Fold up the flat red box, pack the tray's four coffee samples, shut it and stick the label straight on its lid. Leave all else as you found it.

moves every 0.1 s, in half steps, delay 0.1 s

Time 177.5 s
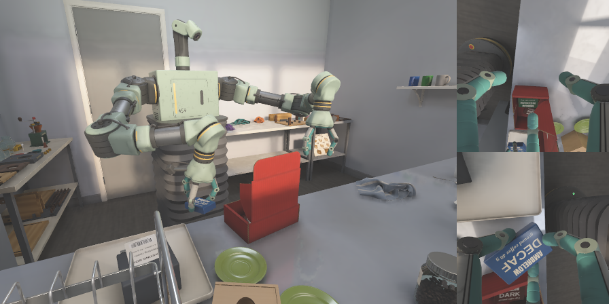C516 R476585412478597513517491598050t500463646i521512644m468520646e416531404 L582558456492600497590506457085t500550647i544475646m457475647e587521524

R615502561494498496500
R611502566494498496500
R602504570494498496500
R594504566
R578504546497498497500e580512550
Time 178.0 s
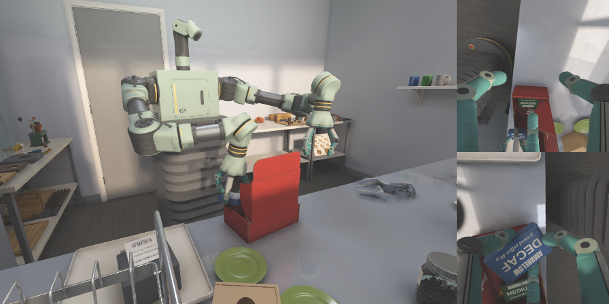C516 R501586425479598508516495599050t500463646i521512644m467520646e441531412 L582558456492600497590506457085t500550647i544475646m457475647e587521524

R565506521497500497500
R555506489
R552508467497500497500
R541510454
R529514456
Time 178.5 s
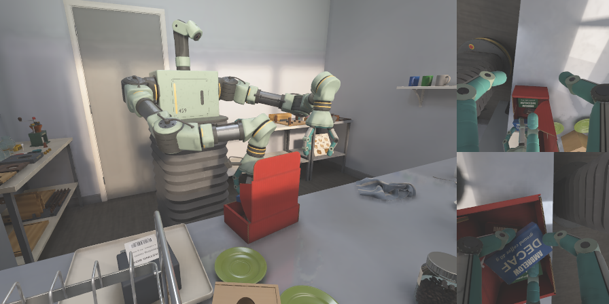C516 R516588426480598506516497599050t500463646i521512644m467520646e455533421 L582558456492600497590506457085t500550647i544475646m457475647e587521524

R511524466
R501534480
R493546492
R490550497
R492542501
